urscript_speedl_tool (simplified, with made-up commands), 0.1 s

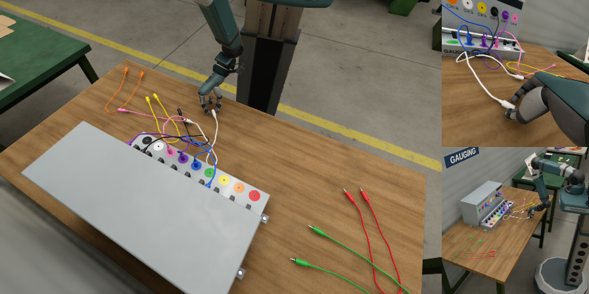R -38 612 576, 14 91 -40, -95 0 -32, 9, tips 15 30 124, 16 64 125, 7 43 70. Camera 1447, -1 83 55, 100 1 0

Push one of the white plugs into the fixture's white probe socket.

speedl(in_tool([0.000, 0.000, 0.000, 0.01, 0.00, 0.02]), a=5)
rq_move(238)
set_thumb([0.002, 0.020, 0.000])
set_index([0.001, -0.027, 0.000])
set_middle([0.001, 0.000, 0.017])
